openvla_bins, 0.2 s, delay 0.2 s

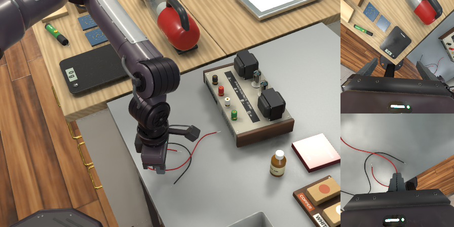R -23 130 1004, 9 67 74, -11 75 -66, 1. L -240 -364 1063, 9 66 74, 87 31 -39, 110. Camera 863, -10 -66 -74

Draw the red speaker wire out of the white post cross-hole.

128 130 130 128 128 128 1 128 128 128 128 128 128 255
